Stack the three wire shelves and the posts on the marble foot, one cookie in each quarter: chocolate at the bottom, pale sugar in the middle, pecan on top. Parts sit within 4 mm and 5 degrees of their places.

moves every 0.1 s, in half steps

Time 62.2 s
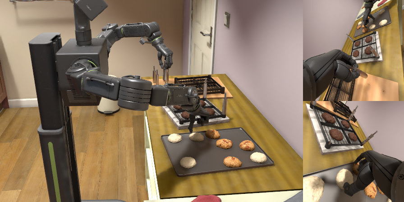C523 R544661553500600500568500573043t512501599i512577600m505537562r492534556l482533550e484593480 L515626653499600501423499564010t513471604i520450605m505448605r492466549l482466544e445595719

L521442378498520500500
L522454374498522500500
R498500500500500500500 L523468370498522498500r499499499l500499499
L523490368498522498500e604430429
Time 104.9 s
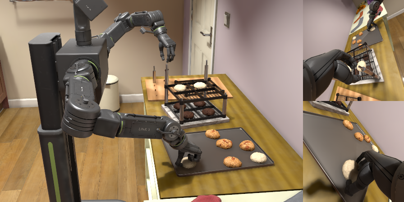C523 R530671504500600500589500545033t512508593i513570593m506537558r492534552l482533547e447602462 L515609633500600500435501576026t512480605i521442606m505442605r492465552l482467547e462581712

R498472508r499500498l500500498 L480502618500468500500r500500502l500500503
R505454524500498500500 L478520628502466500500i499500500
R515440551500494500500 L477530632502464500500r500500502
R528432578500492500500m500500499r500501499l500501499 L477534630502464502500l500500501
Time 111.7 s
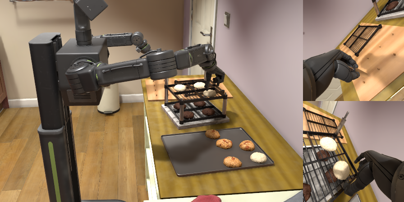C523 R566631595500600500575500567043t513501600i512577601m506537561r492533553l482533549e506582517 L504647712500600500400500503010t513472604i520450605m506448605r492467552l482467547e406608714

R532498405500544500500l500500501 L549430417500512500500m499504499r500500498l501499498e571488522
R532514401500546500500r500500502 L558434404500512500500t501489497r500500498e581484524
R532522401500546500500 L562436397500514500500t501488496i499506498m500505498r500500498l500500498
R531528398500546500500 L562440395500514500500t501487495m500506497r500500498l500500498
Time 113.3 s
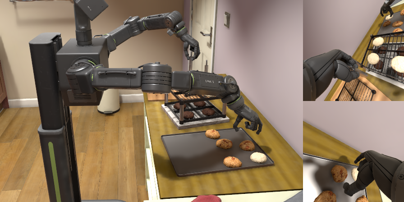C523 R589654528500600500594500466043t513501600i512577601m506537562r492533556l482533550e501589502 L548613642499600500406499534010t512472604i520450605m505448605r492465547l482465543e476584705

R529540406500544498500 L569508384500514498500e593484416
R527536416500540498500 L571512385500516498500e590490407
R519528433498532498500 L570512387498516498500e583496404
R513520452498524500500 L570512387498516498500e578500397
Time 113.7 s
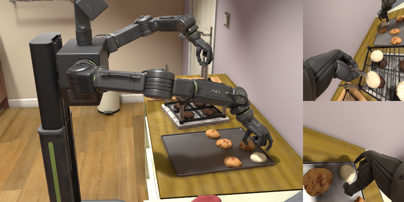C523 R594660513500600501583500445043t513501600i512577601m506537562r492533556l482533550e503595505 L560614622499600500409499542010t512472604i520450605m505448605r492465547l482465543e491582690

R506510473 L570512387498514498500e571504391
L568512388498514498500e567510384
L565512392498514498500e557512382
L561510401498512498500e547514383
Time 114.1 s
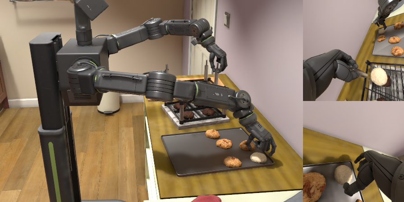C523 R595662510500600500580500440043t513501600i512577601m506537562r492533556l482533550e504597507 L572616603499600500413499550010t512472604i520450605m505448605r492465547l482465543e503582671

L548508421500510498500e532512401
L535504444500508498500
L519502469
R495498503
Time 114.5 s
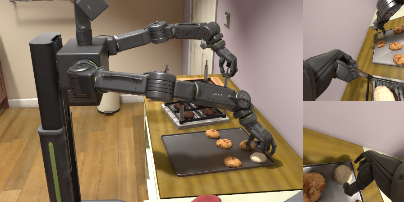C523 R595662509500600500580500440043t513501600i512577601m506537562r492533556l482533550e504597507 L579617591499600500416499554010t512472604i520450605m505448605r492465547l482465543e507584657

L502500500498500498500
hold
hold
hold
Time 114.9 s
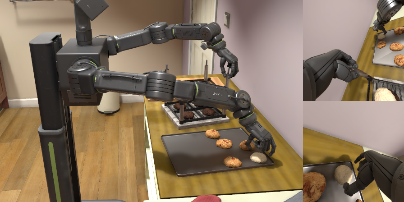C523 R595662510500600500580500440043t513501600i512577601m506537562r492533556l482533550e504597507 L580617591500600500416500554010t512472604i520450605m505448605r492465547l482465543e507584656

hold
hold
R495496505 L497498505
L496498507
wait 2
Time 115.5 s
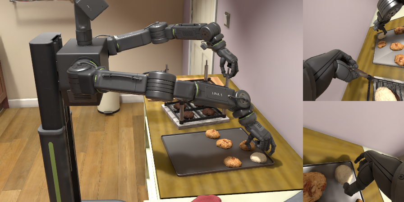C523 R595662510500600500580500440043t513501600i512577601m506537562r492533556l482533550e504597507 L580617592500600500416500554010t512472604i520450605m505448605r492465547l482465543e507584657

hold
R497506503 L495506503
R496518507 L493514503
R496528507 L495520503
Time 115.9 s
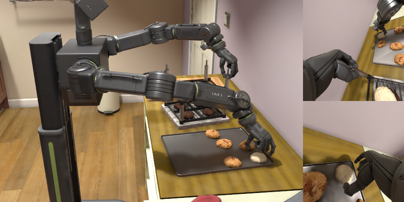C523 R595663510500600500580500440043t513501600i512577601m506537562r492533556l482533550e504598507 L580618592500600500416500554010t512472604i520450605m505448605r492465547l482465543e507585658

R497532505 L495522503
R497530503 L496524501
R495526503 L496522501
R496514501500500498500 L498516502
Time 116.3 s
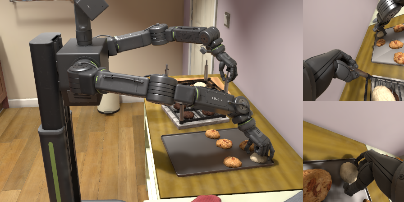C523 R595668511500600500580500440043t513501600i512577601m506537562r492533556l482533550e505601508 L579623592500600500416500554010t512472604i520450605m505448605r492465547l482465543e507587659

hold
hold
hold
hold
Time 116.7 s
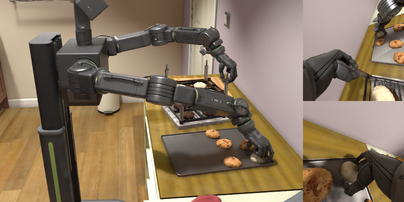C523 R595669511500600500580500440043t513501600i512577601m506537562r492533556l482533550e505601508 L579623592500600500416500554010t512472604i520451605m505449605r492465547l482465543e507587659

R498506502t500502498i500497497 L498500502t501490497i499505498m500504498r500499500
R498510502t500505494i500495494 L498498502t500497499i500502499m500502499
R498512502t500505494 L498496502t500501500i500499500m500499500r500501500
R498510502t500505495i500496494 L498492502t500501500i500499500m500499500r500501500
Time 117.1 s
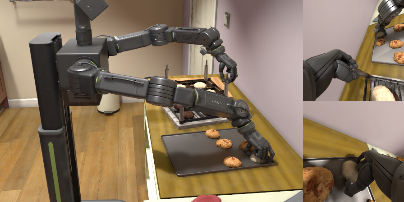C523 R595671511500600500580500440037t513506594i512573595m506537562r492533556l482533550e505603508 L579623592500600500416500554012t512474604i520450605m505447605r492465548l482465543e507587658

Rt500501501i500499501 L498476502t500501500i500498500m500498500
Rt500503503i501496502m500500499r500500499l500500499 L496456501t500502500i500497500m500498500
Rt500504503i501495502m500500497r500500497l500500498 L495424505t500506500i500493500m500494500r500500501l500500501
R496502501t500505501i501494499m500500497 L493402513500498500500r500501502l500501503e490452490
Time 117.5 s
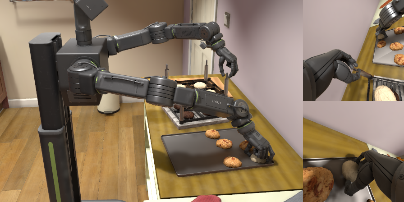C523 R595671511501600500580500440035t513507596i513572596m506537560r492533554l482533548e505603509 L579615593500600500416500554021t512477604i520445605m505443605r492466548l482465544e507584658

R496500501t500504500m500500497l501500498 L480402543500494500500t501504500m500497500r500501505
R496494501m500500497r500500498l501501498 L465420576500490500500i500498500l500501505
R495478503r500500498 L449448608500488500500
R494458509500498500500 L443470625500486500500r500500502
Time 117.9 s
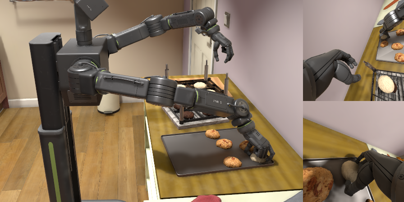C523 R595669511500600500580500440035t513506595i513571595m506537556r492533551l483534546e505602508 L574602605500600500413500550025t513480604i520441605m505441605r492467553l482467549e503577666

R483432523500490500500m500500499r500501498l500500498 L440486632500484500500r500500502e446498615
R469418540500480500500e483438467 L438496632500484500500e438504611
R453422563500468500500 L438512630502484502500l501500501e433514606
R440436583500460500500 L438526630502484502500r500500501e430524601
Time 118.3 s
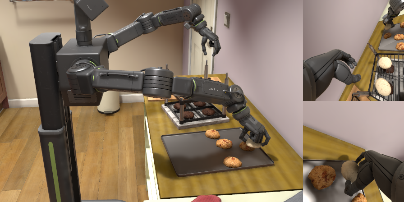C523 R590657519501600500587500450035t513506595i513571595m506537556r492534550l482533545e502593503 L564602627501600500409501541026t513480604i520441605m505441605r492467554l482467550e492578686

R432450593500454500500 L441538628502484502500
R431456599500452502500 L443544627500484502500
R431460599500452502500 L442548624500484502500
R430460601502452502500 L442548624500484502500
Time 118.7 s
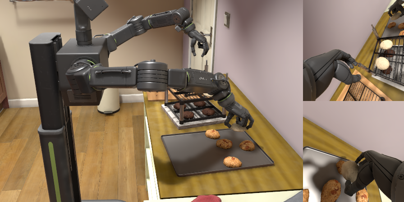C523 R579650535501600499597499476035t513506595i513571595m506537556r492534550l482533545e498585497 L555609648500600499405501533026t513480604i520441605m505441605r492467555l482467550e479584702

R429462599502450502500 L442548624502484500500
R429460599502450500500e489472495 L442546622502484500500
R429462599500450500500 L442548620502486500500
R431460599500450500500 L444546621502486502500
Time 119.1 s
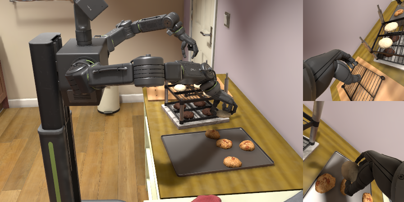C523 R567643552501600500600499504035t513506595i513571595m506537556r492534550l482533545e495581495 L545618669501600500403501524026t513480604i520441605m505441605r492467555l482467550e463591713

R431460599500450502500 L444546623500486502500
R431462599502450502500 L444546623500484500500
R431466599502450502500e507480522 L442546620500484500500
R431470599502450500500e508478526 L442546620502484500500
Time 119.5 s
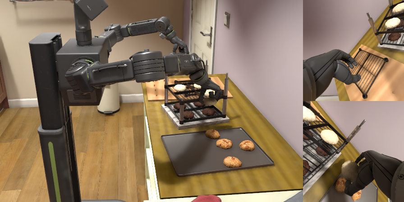C523 R556637569500600500595500532035t513506595i513571595m506537556r492534550l482533545e495577497 L536626690500600499401501515026t513480604i520441605m505441605r492467555l482467550e446597719

R431476599502450500500t501505500r499501499l500501500 L442546620502484500500
R431484597500452502500 L442546620502484500500
R434490594500454502500 L446544615502486500500
R438498586500456502500e517500526 L449540608502486500500e443520498
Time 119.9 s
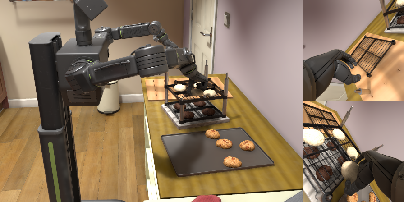C523 R545635585500600499582501557035t513506596i513571595m506537556r491535549l482534544e498575503 L527634711500600500400500507026t513480604i520441605m505441605r492467555l482467550e431601720

R450508567502466500500e517502533 L458532585502488500500
R465516546502476500500 L470522561500492500500
R481514522 L482512533
R492508508
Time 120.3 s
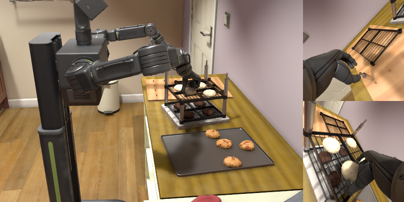C523 R540637593500600499574500568035t513506596i513571595m506537556r491535549l482534544e500575507 L522638721500600499400500502026t513480604i520441605m505441605r492467555l482467550e425603719

hold
hold
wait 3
L499498496
R499500494 L499498494
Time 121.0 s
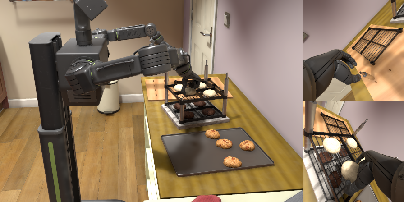C523 R540637594500600500574500568035t513506596i513571595m506537556r491535549l482534544e500575507 L522638721500600500400500502026t513480604i520441605m505441605r492467555l482467550e425603719

hold
hold
hold
hold
R494510499 L497508497
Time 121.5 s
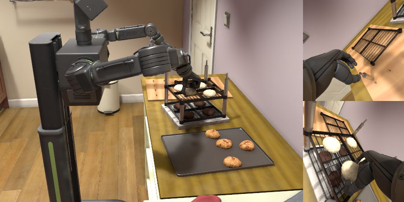C523 R540637593500600500574500568035t513506596i513571595m506537556r491535549l482534544e500575507 L522638721500600500400500502026t513480604i520441605m505441605r492467555l482467550e425603719

R493522496 L495522497
R495530497 L494538499
R497528497 L496548499502498500500
R497520497 L498550500
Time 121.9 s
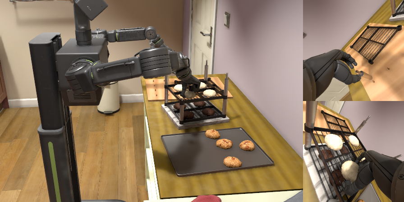C523 R539641593500600500574500568035t513506596i513571595m506537556r491535549l482534544e501578507 L522643721500600500400500502026t513480604i520441605m505441605r492467555l482467550e424603719

L498548498
L497540497500500500500
L497530497
hold
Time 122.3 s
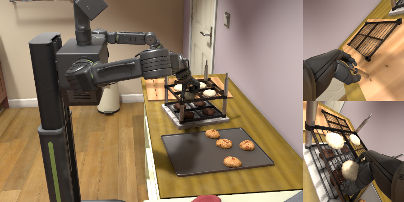C523 R539642593500600500574500568035t513507595i513571595m506537556r491535549l482534544e501578507 L522651721500600500400500501026t513480604i520441605m505441605r492467555l482467550e424603719

L498506498
hold
hold
hold
R498498500t500502500i500498500 L498500500t500495500i500504500m500504500
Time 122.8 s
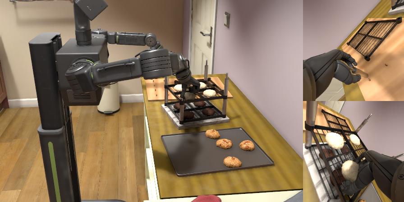C523 R539642593500600500574501568035t513507595i513571595m506537556r491535549l482534544e501578507 L522652721500600500400500501025t513480604i520441605m505442605r492467555l482467550e424603719

R498496500t500499500i500499500 L498502500m500509500
R498494498t500499501i500501501 Li500504500m500504500
R498492498t500499503i500502503 L498500498t500496500i500504500m500504500
R498490498t500499503i500503504 Lt500496500i500504500m500503500
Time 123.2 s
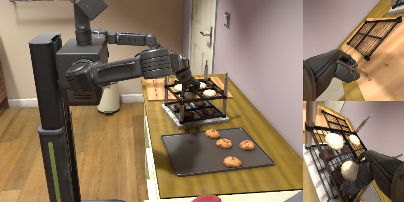C523 R539642593500600500574501568038t513505597i513574597m506537556r491535549l482534544e501578507 L522653721500600500400500501014t513474604i520447605m505448605r492467555l482467550e424603719

R498488498t500498504i500502504 Lt500496500i500504500
R498478498t500498502i500502503m500500502r500500502l500500501 L498492498t500496499i500501500m500501500
R501464494t500498501i500502501m500500504r500499504l500498502 L498486498t501492497i499502499m500503498r500500498l500500498
R508446481m500500505l501498503e484474488 L498474491t501490497i499503499
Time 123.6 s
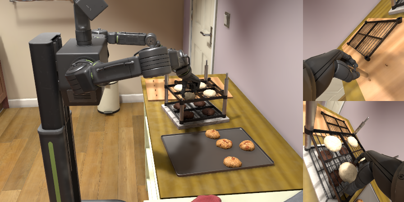C523 R540638593500600500573500568041t513503600i513576600m506537558r491534552l482533546e500577507 L522651721500600500400500501011t513472604i520448605m505449605r492467554l482467549e424603719

R518436463m500500504r500499504l501499503 L498460481500504500500t501490497i499506498m500506498r500500497
R532456438500502500500m500500503l501499502 L499444457500508500500t500491497l500500498
R545488416500504500500 L502434429500514500500r500500498
R555520402500506500500t500499500r500500501l500500501 L505430405500518500500t500489497i499506498m499507497r500500498l501500498
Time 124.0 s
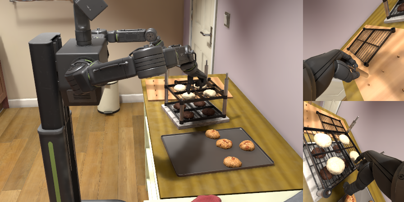C523 R546632582500600500574500567042t513502600i513577600m506537562r491534555l482532549e496575501 L522643713500600500400500506010t513472604i520449605m505449605r492467552l482467547e425603719

R558540398e482536451 L506432389500522500500t501487496i499506498r500500498l501499498
R557552400500504498500e483540455 L506436380500524500500t501486496i499507498m500507497r500500498
R554558404500504498500l500501501e486542462 L505440376500524500500m500507497r500500498l500500498
R549572410500506498500e490546469 L503440376498524500500r500499498l500500498
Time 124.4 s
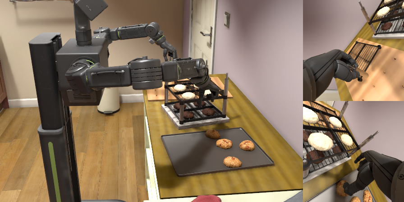C523 R556641566500600500576500565043t513501600i513577600m506537562r491534555l482533550e493582492 L524632693500600501402500520009t513471604i520449605m505450605r492467549l482466545e430601720

R542582421 L503440376498524500500
R532590438 L504440374498524500500
R522590456500502500500 L506442374500526500500
R512576474 L506442374500526500500r499499499l500499499
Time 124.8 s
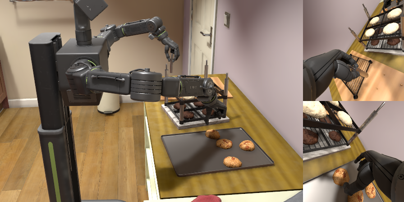C523 R561656556500600501577500564043t513501600i513577600m506537562r491534555l482533550e493590489 L525622672500600501406500534009t513471604i520449605m505450605r492466548l482466543e440598719

R505556487 L506444374498526500500e584462484
R501532496 L504450374498524500500e589458477
L502458371498524500500e588456473
L503470367500526500500
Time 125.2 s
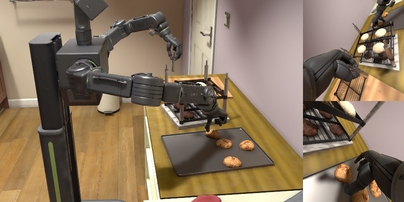C523 R562661555500600500577500563043t513501600i513577600m506537562r491534555l482533550e494594490 L526614651500600500412500547009t513471604i520449605m505450605r491465547l482465543e455591716

L505480366500526500500r500499500
L506492364498526500500
L506500364498526500500
L504506364498528500500e595472433
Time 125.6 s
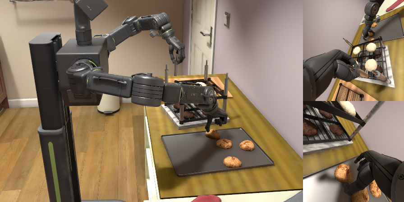C523 R562661555500600500577500563043t513501600i513577600m506537562r491534555l482533550e494594490 L527613628500600501420500560009t513471604i520449605m505450605r491464547l482465543e471585708

L504510364498528500500e592474426
L506512364498526500500e590478418
L506512364498526500500e588486411
L505512366498526500500e581486403
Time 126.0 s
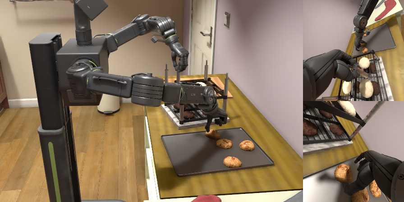C523 R562661555500600500577500563043t513501600i513577600m506537562r491534555l482533550e494594490 L529615605500600501430499572009t513471604i520449605m505450605r491464547l482465543e487581694

L505510366498526500500
L506510372498526500500
L504510380498524500500
L503508404498518500500
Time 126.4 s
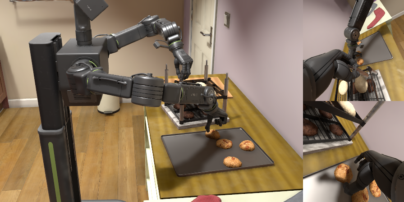C523 R562661555500600501577500563043t513501600i513577600m506537562r491534555l482533550e494594490 L530617583499600501442499581009t513471604i520449605m505450605r491464547l482465543e499580677

L503506433498514498500
L502502464
Lt500490496m500506497
Lt500492497i498506498m500505498
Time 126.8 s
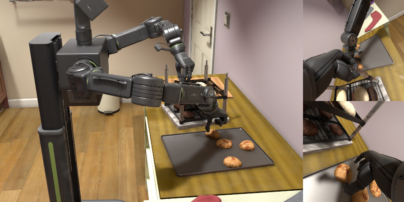C523 R562661555500600501577500563043t513501600i513577600m506537562r491534555l482533550e494594490 L530617577500600500446500584009t513472604i520449605m505450605r491464547l482465543e502580670

hold
Li499505498
hold
hold
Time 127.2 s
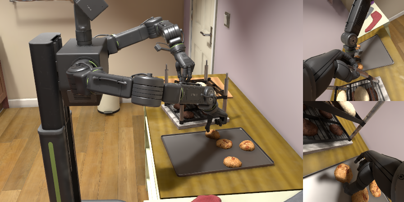C523 R562661555500600501577500563043t513501600i513577600m506537562r491534555l482533550e494594490 L530617577500600500446500584010t513472604i520449605m505450605r491464547l482465543e502580670

hold
R497498503 L497500505
hold
hold
hold
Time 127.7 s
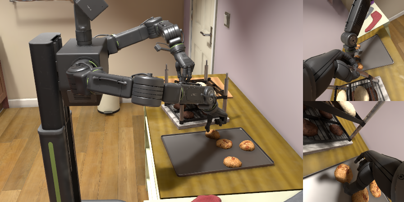C523 R562661555500600501577500563043t513501600i513577600m506537562r491534555l482533550e494594490 L530617577500600500446500584010t513472604i520449605m505450605r491464547l482465543e502580670

hold
L497504503498500498500
L497512505497500495500
L496518507
L497522505e499506506
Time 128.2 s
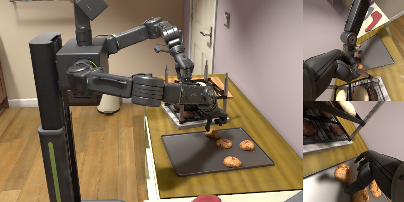C523 R562661555500600501577500563043t513501600i513577600m506537562r491534555l482533550e494594490 L530619578502600499446502584010t513472604i520449605m505450605r491464547l482465543e502581671

L497524503
L498522502
L498514502
hold
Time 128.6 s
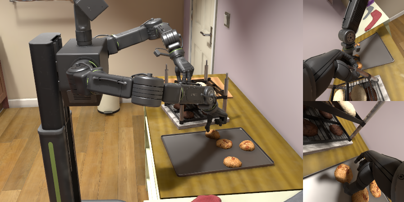C523 R562661555500600501577500563043t513501600i513577600m506537562r491534555l482533550e494594490 L530623578502600499446502584010t513472604i520449605m505450605r491464547l482465543e502582672

hold
L498500500t500492498i499504499m500503499
R498500502 L498496500t500497500i500501500m500501500
Lt500501500i500499500m500499500
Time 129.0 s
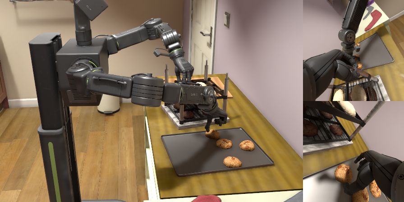C523 R562661555500600501577500563043t513501600i513577600m506537562r491534555l482533550e494594490 L530623578502600499446502584010t512473604i520449605m505450605r491464547l482465543e502582672

L498492502t500501500i500499500m500499500
L498478502t500502500i500498500m500498500
L498460502t500502500i500498500m500498500
L500432508t500505500i500494500m500493500r500501501l500501501
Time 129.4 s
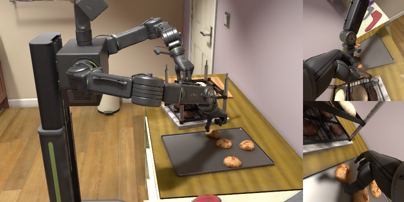C523 R562661555500600501577500563043t513501600i513577600m506537562r491534555l482533550e494594490 L530620578502600499446502584015t512475605i521447605m505448605r491464547l482465543e502581672

L504414519500498500500t500508500i500491500m500490500r500501504l501502502
L513420550500494500500t500507500r500501503l500501504
L522444585500492500500t500505500r500501506l500501503e469488555
L530474611500488500500e461504575
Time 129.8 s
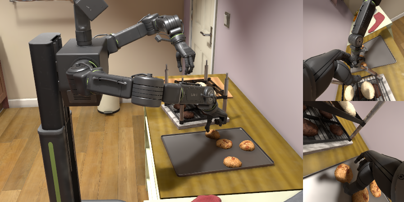C523 R562661555500600501577500563043t513501600i513577600m506537562r491534555l482533550e494594490 L532607584502600499443502582031t512482605i521438605m505438605r492466551l482467546e499577676

L536494625500488500500l500500501
L537506629502486500500i499500500r500500502l500500501
L537512629502486500500l500500501
L537512627502486500500l500500501
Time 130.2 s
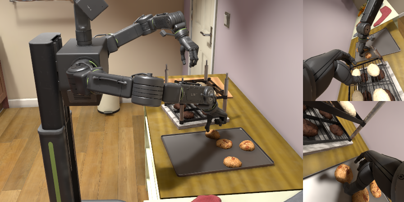C523 R562661555500600501577500563043t513501600i513577600m506537562r491534555l482533550e494594490 L539607606502600499437502578033t512483605i520438605m505438605r492466555l482467547e491581690

L535514627502486502500l501500501
L535512627502486502500l501500501e453522553
L537512627502488500500l500500501e455520547
L537512627500488500500l500500502e456518541
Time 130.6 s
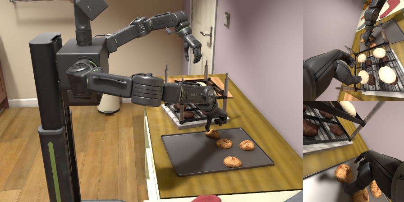C523 R562661555500600501577500563043t513501600i513577600m506537562r491534555l482533550e494594490 L546610627501600499431501573033t512483605i520438605m505438605r492466555l482467549e483585700

L537512627500486500500
L537512627502486500500
L535514627502486500500
L534526622502486500500
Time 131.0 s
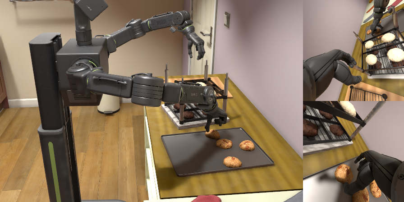C523 R562661555500600501577500563043t513501600i513577600m506537562r491534555l482533550e494594490 L552612649501600499426501567033t512483605i520438605m505438605r492466555l482467550e476589706

L533540618502488500500
L531560609502488500500
L529574601502490500500
L526586594502490500500e488528510
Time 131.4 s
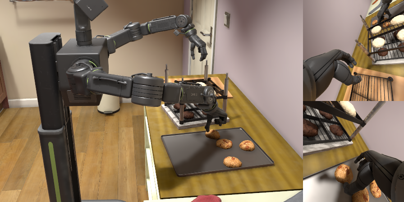C523 R562661555500600500577500563043t513501600i513577600m506537562r491534555l482533550e494594490 L558621668500600499422500562033t512483605i520438605m505438605r492466555l482467550e473594708

L525592590502490498500e492526507
L524596585502490498500e500524502
L523598579502490498500
L517602563
